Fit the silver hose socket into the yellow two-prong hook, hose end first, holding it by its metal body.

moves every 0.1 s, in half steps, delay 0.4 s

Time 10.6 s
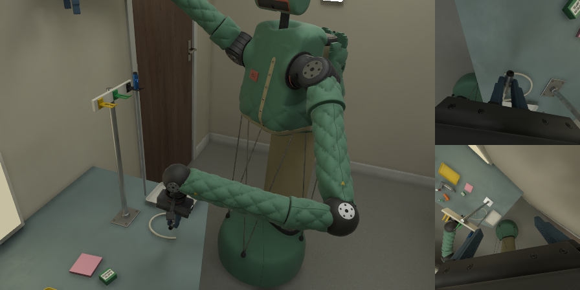C530 R382548544500600500445500583110e432514660 L471703460491599513406487531016e600668440

L474404508481522525500
L472410509481522525500
L472412509481520525500e482488495
L474414511481522525500e483490497
L472418512481522525500
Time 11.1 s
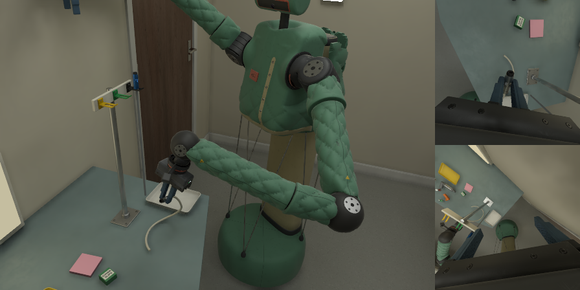C530 R382548544500600500445500583110e432514660 L464675462467594498420473554016e600660436

L474418511481520525500
L475420513481520525500
L475422513480522524500
L473422514480522524500
L475424513481522525500
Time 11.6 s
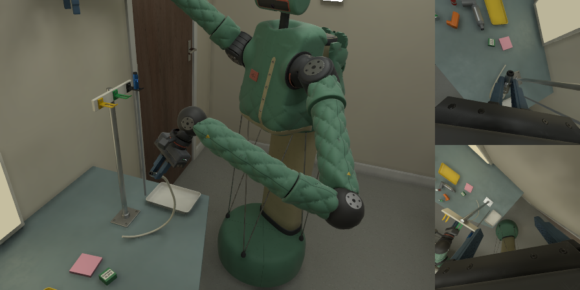C530 R382548544500600500445500583110e432514660 L456652464445583491440468574016e598654434

L475426513481522525500
L478430513481522525500
L479430512479522526500e491504501
L481432511479522526500
L482434513481522525500
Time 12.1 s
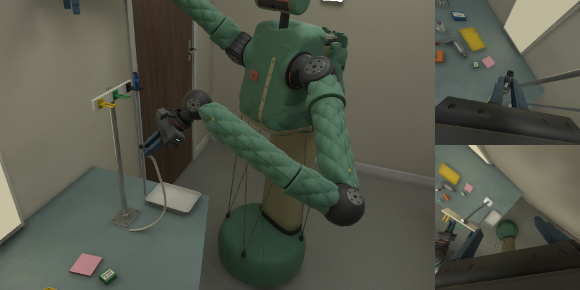C530 R382548544500600500445500583110e432514660 L449632466426567491464472589016e596649432

L482434513481522525500
L485438513481520525500
L488442511481520525500
L490446510483520524500
L493458507487516519500
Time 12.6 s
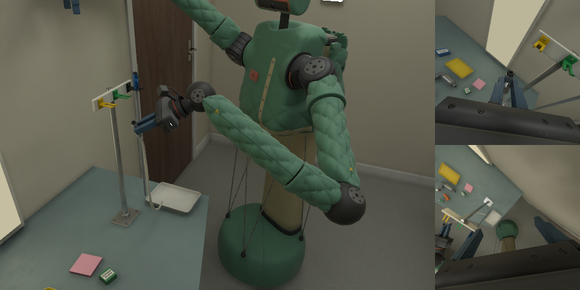C530 R382548544500600500445500583110e432515660 L444615469412547497488484598016e596648431

L497470507490512514500
L499484506
hold
L501496504498500501500
hold
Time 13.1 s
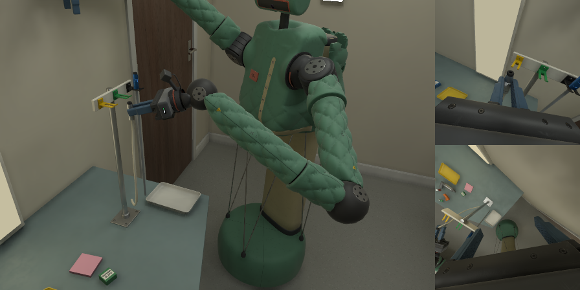C530 R382548544500600500445500583110e432515660 L440602471405529506506498600016e597645430

hold
hold
hold
hold
hold
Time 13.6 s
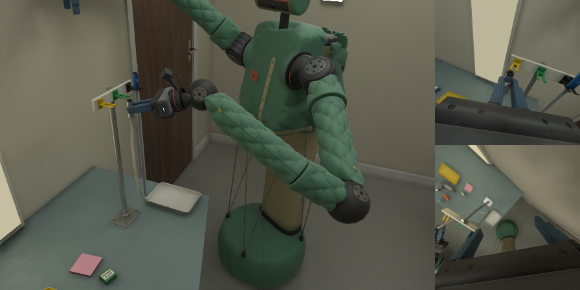C530 R382548544500600500445500583110e432515660 L440601471404526508508500600016e598645430

hold
hold
hold
hold
hold
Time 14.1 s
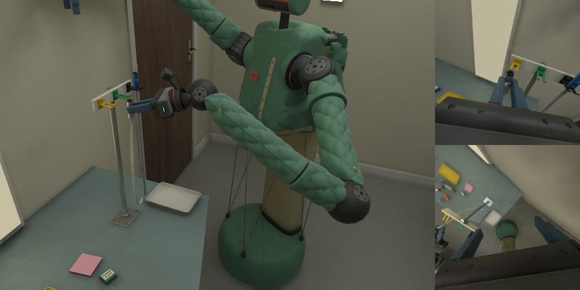C530 R382548544500600500445500583110e432515660 L440601471404526508508500600016e598645430

hold
hold
hold
hold
hold
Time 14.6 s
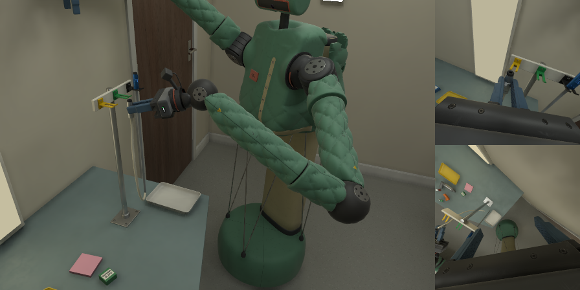C530 R382548544500600500445500583110e432515660 L440601471404526508508500600016e598645430

hold
hold
hold
hold
hold
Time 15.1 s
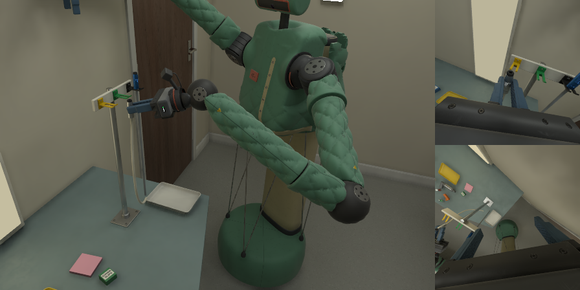C530 R382548544500600500445500583110e432515660 L440601471404526508508500600016e598645430

hold
hold
hold
hold
hold
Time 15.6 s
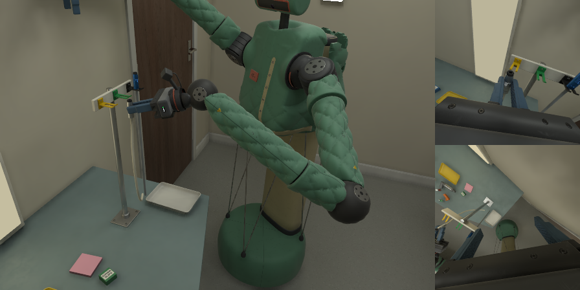C530 R382548544500600500445500583110e432515660 L440601471404526508508500600016e598645430

hold
hold
hold
hold
hold
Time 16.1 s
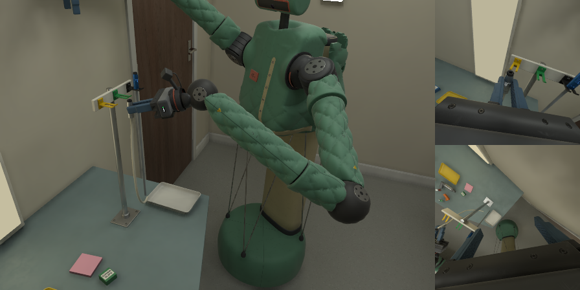C530 R382548544500600500445500583110e432515660 L440601471404526508508500600016e598645430

L491476508500506500500
L481458511500510500500e458490500
L472450512500512500500
L467458516501512502500
R501498504 L467472516
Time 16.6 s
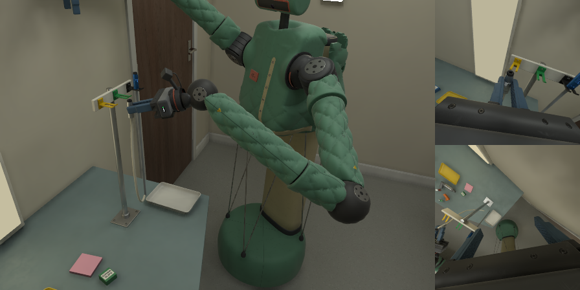C530 R382548544500600500445500583110e432515660 L440601471404526508509500600016e598645430

L471488515
L473496514
L476498514
L476498514
L476498512
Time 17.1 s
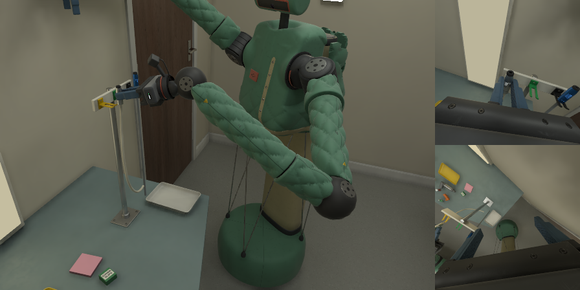C530 R382548544500600500445500583110e432514660 L432591474405526517517500599016e588641430

L481500511
L485504510
L493506507
L499508506
hold
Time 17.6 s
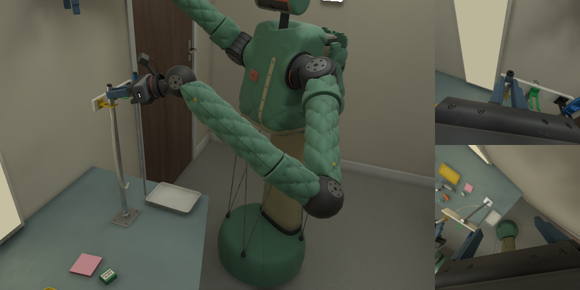C530 R382548544500600500445500583110e432514660 L426592476405526516517500599016e580642431

hold
hold
hold
hold
hold
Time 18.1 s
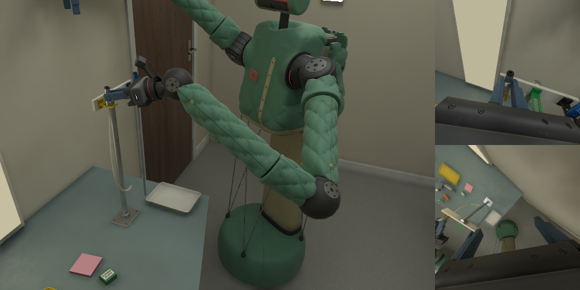C530 R382548544500600500445500583110e432514660 L423594477405525516517500599016e578644432

hold
hold
hold
L501498504500500500518
hold
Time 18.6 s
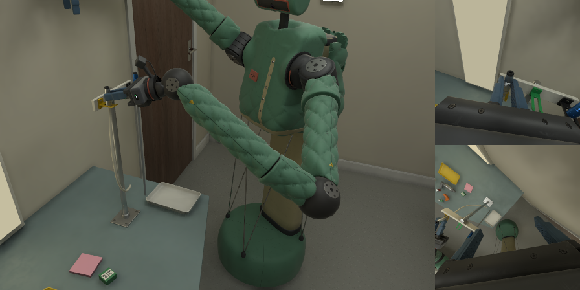C530 R382548544500600500445500583110e432514660 L423594477405526516517500599016e578643432

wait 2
L504496502
L517492500
L537486497
L559480493
L574476490e558492489
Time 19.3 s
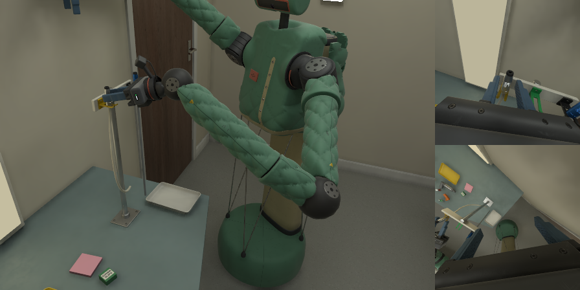C530 R382548544500600500445500583110e432514660 L423594477405526516517500599034e578644432

L582474489e564488490
L578478490
L563480493
L544484496
L523492501
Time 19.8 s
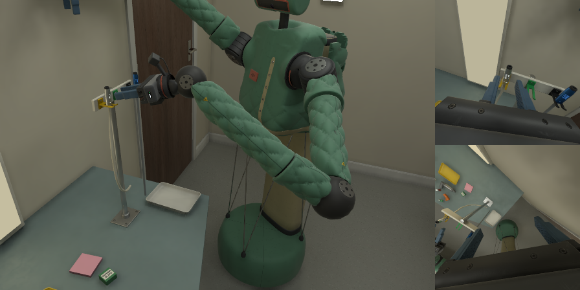C530 R382548544500600500445500583110e432514660 L435591475405525516517500599034e589641429

L507496503
hold
hold
hold
hold
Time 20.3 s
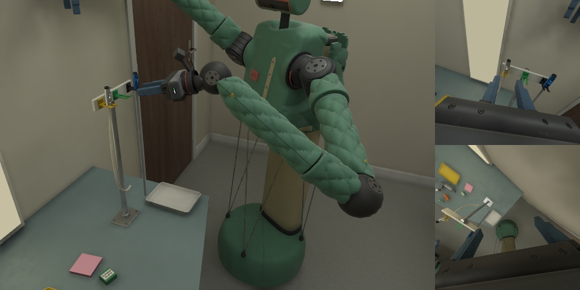C530 R382548544500600500445500583110e432515660 L450587473405526516517500599034e603637427

hold
hold
L500498507
hold
L501496504
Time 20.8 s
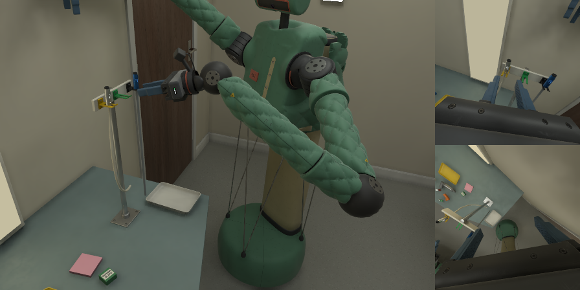C530 R382548544500600500445500583110e432514660 L450587473405526516517500599034e604637427

hold
hold
hold
hold
hold
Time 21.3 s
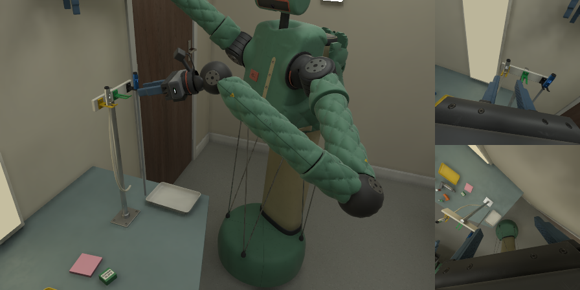C530 R382548544500600500445500583110e432515660 L450587473405526516517500599034e604637427

hold
hold
hold
hold
hold
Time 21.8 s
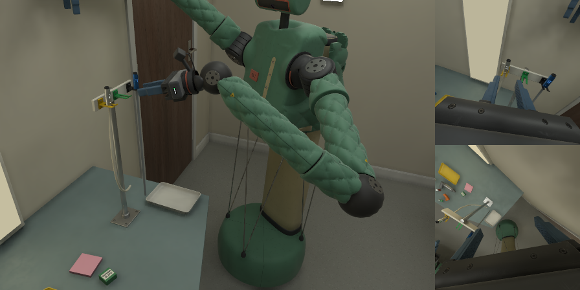C530 R382548544500600500445500583110e432515660 L450587473405526516517500599034e604637427

done
